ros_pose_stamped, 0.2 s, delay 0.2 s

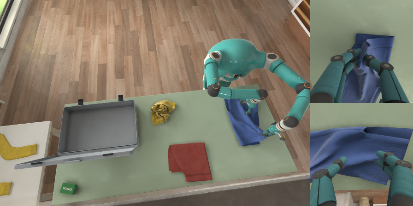R 452 19 121, 0 1 -100, -99 -14 0, 69, tips 0 -44 146, 12 43 147, -12 42 147. L 662 137 111, 11 -11 -99, 16 -98 13, 0, tips 0 8 146, 12 -6 147, -12 -4 147. Base. Camera 953 -679 1269, -42 -1 -91, -3 100 0
right_pose: {position: {x: 0.4516, y: 0.0192, z: 0.1208}, orientation: {x: -0.756, y: 0.655, z: 0.002, w: 0.002}}
right_gripper: {position: 0.0694}
right_thumb: {thumb_x: 0.0000, thumb_y: -0.0438, thumb_z: 0.1457}
right_index: {index_x: 0.0115, index_y: 0.0429, index_z: 0.1468}
right_middle: {middle_x: -0.0115, middle_y: 0.0425, middle_z: 0.1466}
left_pose: {position: {x: 0.6623, y: 0.1372, z: 0.1112}, orientation: {x: 0.993, y: 0.083, z: 0.052, w: 0.060}}
left_gripper: {position: 0.0000}
left_thumb: {thumb_x: 0.0000, thumb_y: 0.0076, thumb_z: 0.1457}
left_index: {index_x: 0.0115, index_y: -0.0058, index_z: 0.1469}
left_middle: {middle_x: -0.0115, middle_y: -0.0036, middle_z: 0.1469}
base: {forward: 0.0000, left: 0.0000, turn_left: 0.000}

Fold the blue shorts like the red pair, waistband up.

right_pose: {position: {x: 0.4329, y: 0.0496, z: 0.1199}, orientation: {x: -0.700, y: 0.714, z: 0.002, w: 0.002}}
right_gripper: {position: 0.0677}
right_thumb: {thumb_x: 0.0000, thumb_y: -0.0416, thumb_z: 0.1452}
right_index: {index_x: 0.0115, index_y: 0.0419, index_z: 0.1468}
right_middle: {middle_x: -0.0115, middle_y: 0.0403, middle_z: 0.1466}
left_pose: {position: {x: 0.6618, y: 0.1411, z: 0.1093}, orientation: {x: 0.993, y: 0.083, z: 0.055, w: 0.065}}
left_thumb: {thumb_x: 0.0000, thumb_y: -0.0218, thumb_z: 0.1271}
left_index: {index_x: 0.0115, index_y: 0.0171, index_z: 0.1340}
left_middle: {middle_x: -0.0115, middle_y: 0.0194, middle_z: 0.1333}
base: {forward: 0.0000, left: -0.0002, turn_left: 0.000}
